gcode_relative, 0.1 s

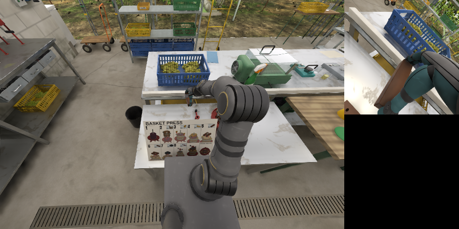R 543 26 236, -1 13 -99, 99 12 0, 81, tips 13 -20 99, 18 95 101, 3 94 103. Base. Camera 12 156 808, 58 -2 -82, -4 -100 0

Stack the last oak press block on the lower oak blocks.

G91 G1 X-6.7 Y-24.4 Z9.6 A0.1 B-0.1 C-5.4 S80.6
